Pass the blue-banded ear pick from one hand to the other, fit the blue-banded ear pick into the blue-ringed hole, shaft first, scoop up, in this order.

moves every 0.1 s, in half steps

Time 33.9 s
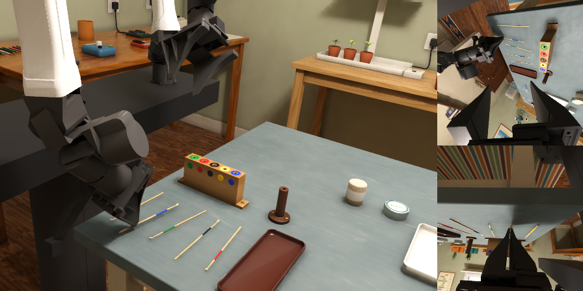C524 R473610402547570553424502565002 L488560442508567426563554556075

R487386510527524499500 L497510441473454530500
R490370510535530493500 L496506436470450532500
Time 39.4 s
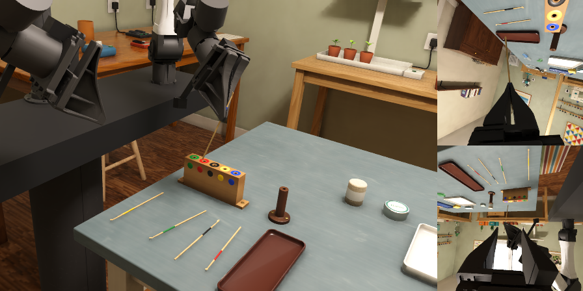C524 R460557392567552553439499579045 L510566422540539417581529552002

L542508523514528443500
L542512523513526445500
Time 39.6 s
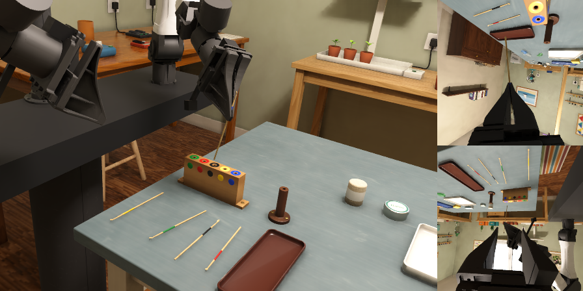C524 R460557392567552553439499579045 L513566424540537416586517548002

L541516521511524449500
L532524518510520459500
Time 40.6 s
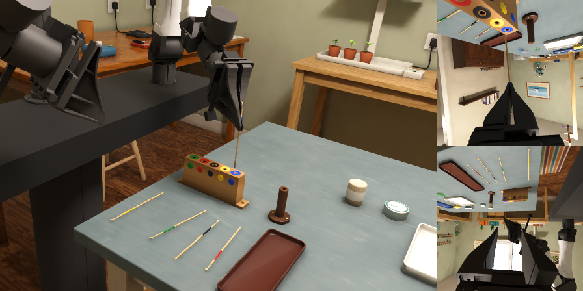C524 R460557392567552553439499579045 L518572427540535415591497541002

L506516506499482499500
L504522507501478499500
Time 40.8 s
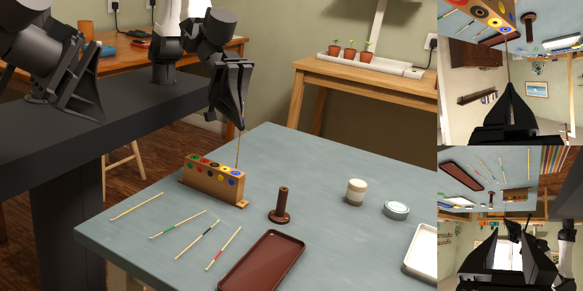C524 R460557392567552553439499579045 L518573427542534416590497544002

L501524507503478500500
L499518504501486501500
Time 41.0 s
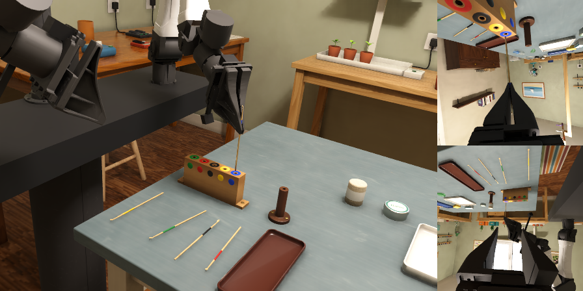C524 R460557392567552553439499579045 L518574427545535418588496547002

L499512504
hold
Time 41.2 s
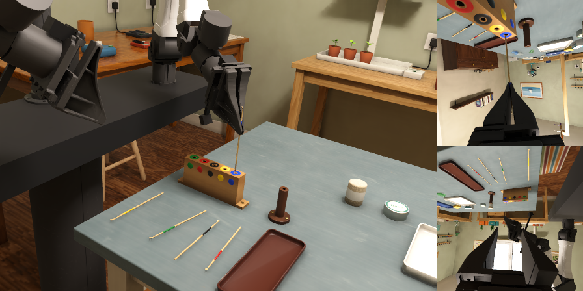C524 R460557392567552553439499579045 L518574427547535419587496549002

hold
hold
L494512503501500501500
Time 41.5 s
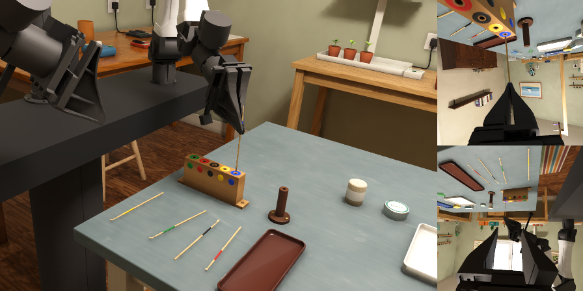C524 R460557392567552553439500579045 L518574427547535419587496549002

L494512503
L494512503501500501500
hold
L497512506500494500500
L500514506499490501500
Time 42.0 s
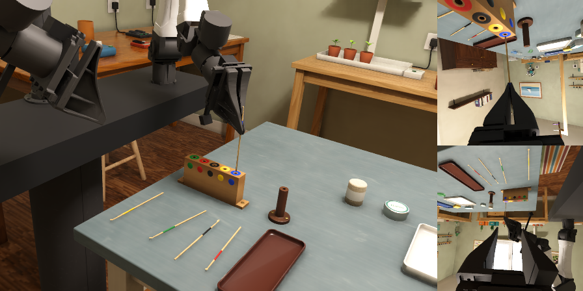C524 R460557392567552553439500579045 L518574427547535419587496549002

L500518506499488501500
L500520506
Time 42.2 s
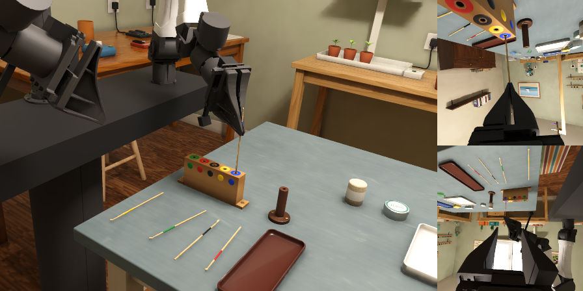C524 R460557392567552553439500579045 L518575427549535420586497551002

L499522504
L496522504501492501500
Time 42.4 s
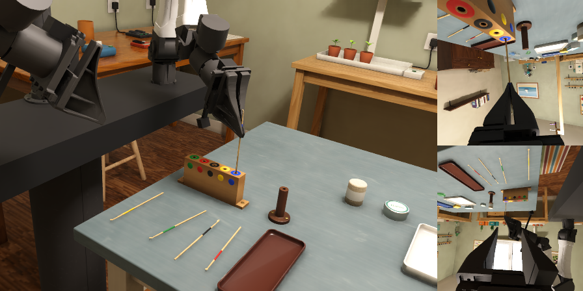C524 R460557392567552553439500579045 L519576428550535421585497553002

L494520503
hold
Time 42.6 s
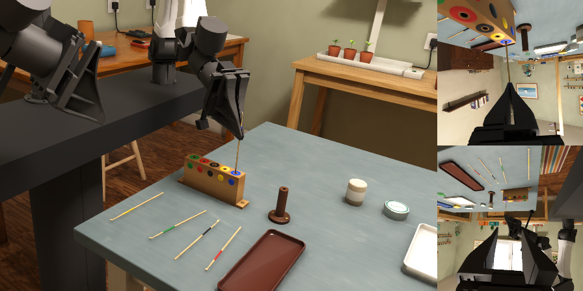C524 R460557392567552553439500579045 L518577428551535422584496554002

hold
hold
L499510501497498500500
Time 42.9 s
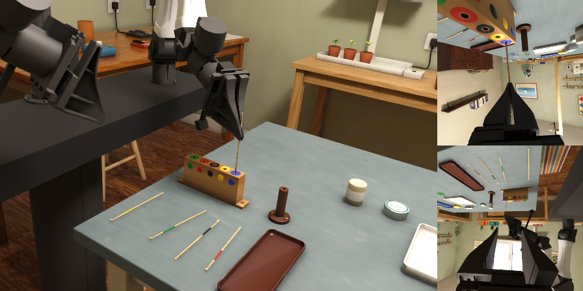C524 R460557392567552553439500579045 L518577428552535422584496554002

L500512497496500499500
L501522496494500497500
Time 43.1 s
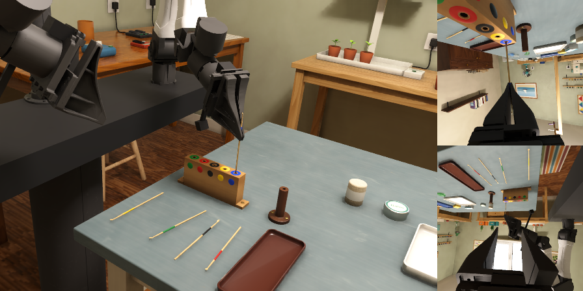C524 R460557392567552553439500579045 L518577427552535422584497554002

L500532497494500494500
L500542497
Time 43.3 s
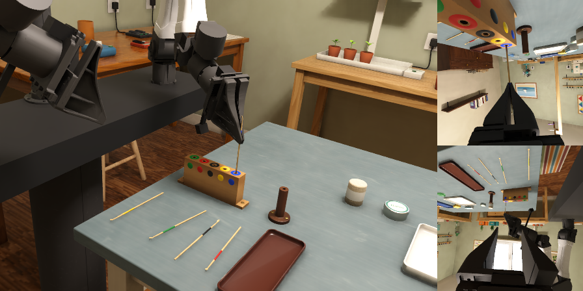C524 R460557392567552553439500579045 L518579427552534422584497554002

L500546497
L503540492
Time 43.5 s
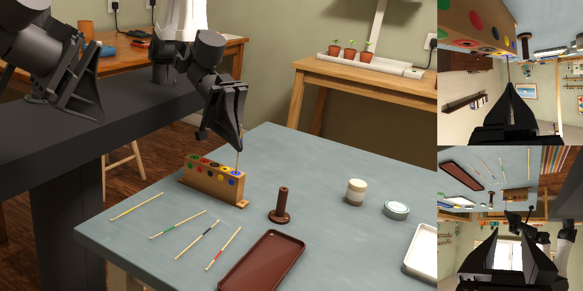C524 R460557392567552553439500579045 L518584427552535422584496554002

L506532489
L504522490496500496500
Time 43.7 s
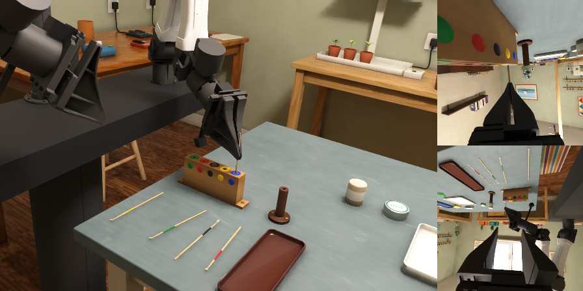C524 R460557392567552553439500579045 L518589428552535422584496554002

L504512490497500494500
L504504490499500496500
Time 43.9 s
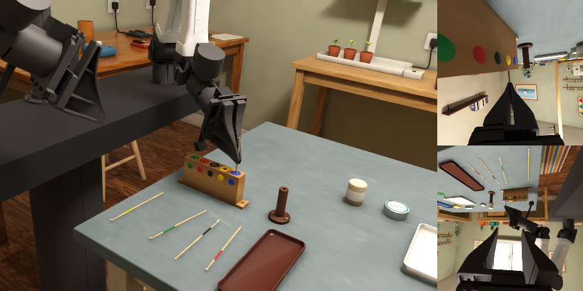C524 R460557392567552553439500579045 L518590427552534422584496554002

hold
hold
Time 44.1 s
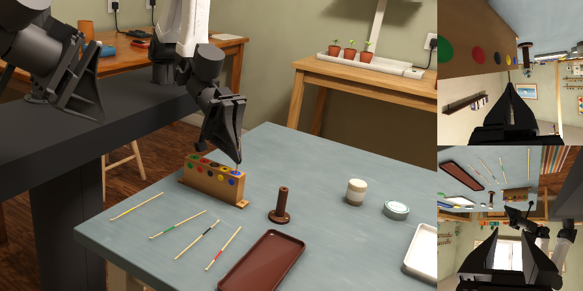C524 R460557392567552553439500579045 L518590427552534422584496554002

L503504494500500497516
hold
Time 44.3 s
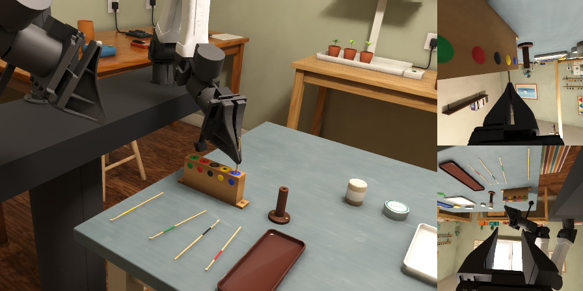C524 R460557392567552553439500579045 L518590427552534422584496554002

hold
hold
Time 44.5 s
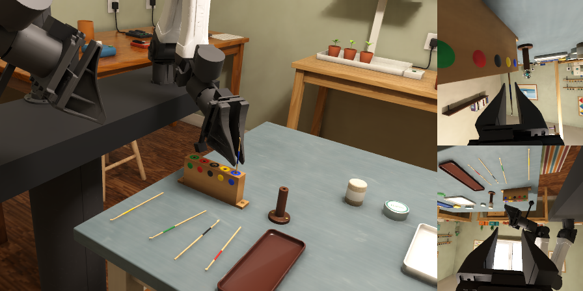C524 R460557392567552553439500579045 L518591427552535422584496554018

L501496496500500497537
L493492510504498501500
